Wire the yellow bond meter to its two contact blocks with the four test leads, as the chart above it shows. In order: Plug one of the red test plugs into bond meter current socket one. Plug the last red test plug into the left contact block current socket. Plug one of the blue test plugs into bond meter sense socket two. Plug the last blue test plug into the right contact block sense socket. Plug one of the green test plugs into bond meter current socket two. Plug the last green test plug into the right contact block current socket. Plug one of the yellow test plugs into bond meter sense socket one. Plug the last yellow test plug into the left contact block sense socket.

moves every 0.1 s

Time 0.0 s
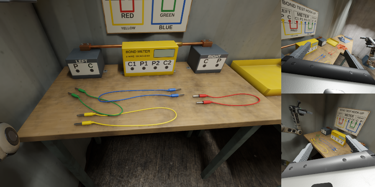C541 R578508283425513565558464573110e619567218 L453505319584507555555493417110e410573287 E503541

hold
B500500498
B500500491
B500500482
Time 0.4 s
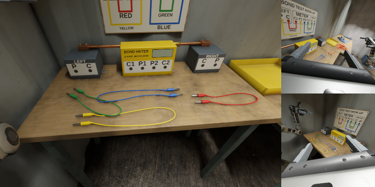C541 R578508282425513565558464573110e619567219 L453505319584507555555493417110e410573286 E503541

B500500474
L501500500 B500500466
B500500457
R501500499 B500500450
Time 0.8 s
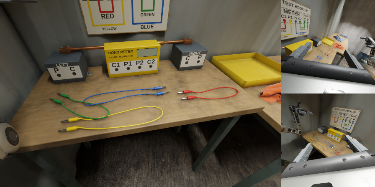C541 R578508282425513565558464573110e619567220 L453505319584507555555493417110e409573285 E503541

B500500443
B500500437
B500500432
L501500500 B500500428
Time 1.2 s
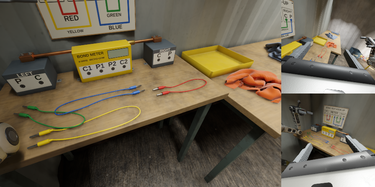C541 R578508282425513565558464573110e619567221 L453505319584507555555493417110e409573284 E503541

B500500424
B500500422
B500500420
B500500419
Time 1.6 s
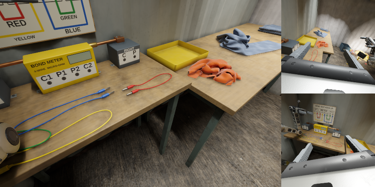C541 R578508282425513565558464573110e619567222 L454505319584507554555493417110e408573284 E503541

B500500419
B500500420
B500500423
B500500426
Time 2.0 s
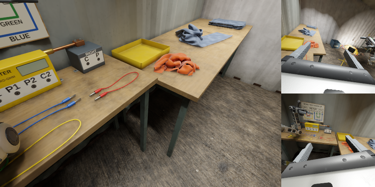C541 R578508282425513565558464573110e619567221 L454505319584507554555493417110e409573284 E503541

B500500430
B500500434
B500500440
L499500500 B500500446
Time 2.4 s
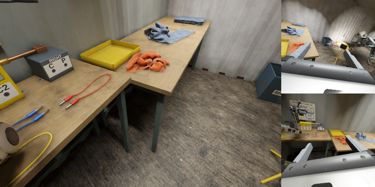C541 R578508282425513565558464573110e619567221 L454505319584507555555493417110e409573285 E503541

B500500453
B500500461
B500500469
B500500478
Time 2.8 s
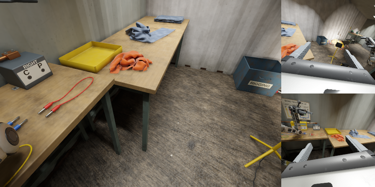C541 R578508282425513565558464573110e619567219 L453505319584507555555493417110e410573286 E503541

R499500501 L499500500 B500500486
hold
B504500506
B511500519
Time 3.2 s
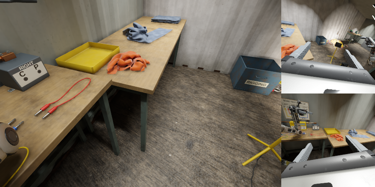C541 R578508283425513565558464573110e619567217 L453504319583507555555493417110e411573287 E503541

B519501533
L499501501 B525501545
R499500502 B531501555
L499500500 B536502562
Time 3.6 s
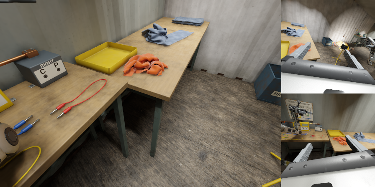C541 R578508283425513565558464573110e619567213 L453505319583507555555493417110e412573287 E503541

B540503569
B542503573
R499500500 B542503574
B541503572
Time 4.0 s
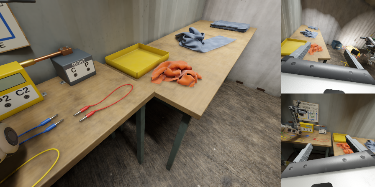C541 R577508283425513565558465574110e619567212 L453505319583507555555493417110e412573287 E503541

B539502569
B536502563
B531502554
B524501544
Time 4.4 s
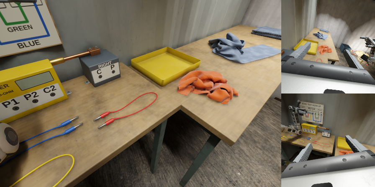C541 R577508283425513565558465574110e619567214 L453505319583507555555493417110e411573287 E503541

B517501532
B510500519
R501499498
L502500500
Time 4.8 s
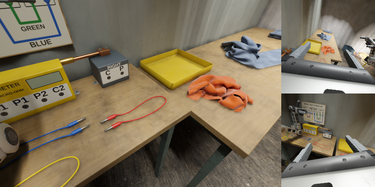C541 R578508283425513565558465574110e619567218 L453505319584507555555493417110e410573287 E503541

R501500498
L500500500
hold
hold
hold
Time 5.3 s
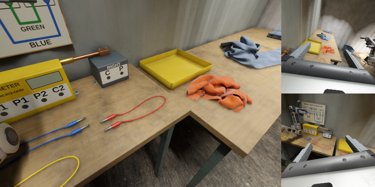C541 R578508282425513565558464573110e619567218 L453505319584507555555493417110e410573287 E503541

E512500
E539500
E572499
E599499
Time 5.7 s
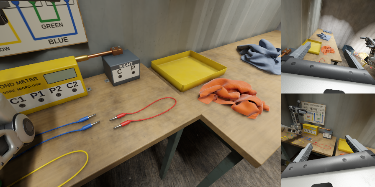C541 R584508271435513575567464565110e616567202 L466505324590507543543493410110e419573298 E511541

E610499
E601499
E574499
hold
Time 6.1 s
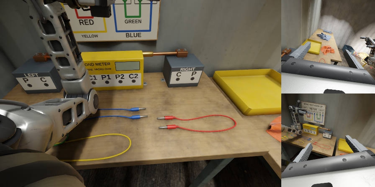C541 R594508231472513595588464531110e594567155 L509505329600507501501493400110e456573325 E536541

hold
hold
hold
hold
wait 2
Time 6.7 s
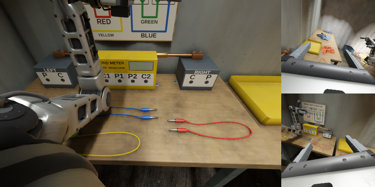C541 R594508225478513597590464525110e590567149 L515505328600507495495493400110e462573328 E539541

L505511499500500508500
L510523498501500515500e482493505
L511527498501501518500e474490507
L510527498501501518500e472487507
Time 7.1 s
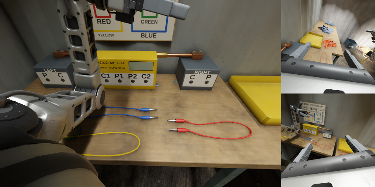C541 R594508225478513597590464525110e590567149 L518513327597525494496493400110e455570329 E539541

L510526499501500518500e476483508
L509526499501500518500e484484507
L509526498501501518500e488482507
L509526498501501518500e489479508
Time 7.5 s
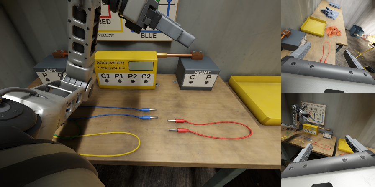C541 R594508225478513597590464525110e589567149 L523524327586550494497494400110e447563333 E539541

L508526499501500518500e491477508
L508525499502500518500e496477508
L508525498502500518500e502478507
L508525498501500518500e506480507
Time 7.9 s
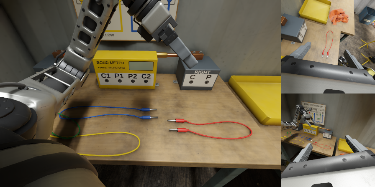C541 R594508225478513597590464525110e590567149 L527536326569572495498495400110e445553336 E539541

L508525498501501518500e511481506
L508524498501501518460e514482506
L508524498501500518460e516483505
L507524499501500518460e518484504
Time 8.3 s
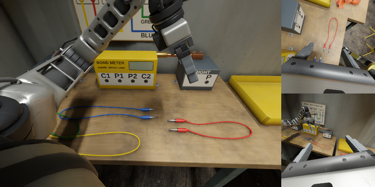C541 R594508225478513597590464525110e590567149 L530546325546589496499496400077e451545339 E539541

L507523498501501517460e519485503
L507523498501501518464e522486502
L507523498501500518500e523486501
L507523499501500518500e523485500
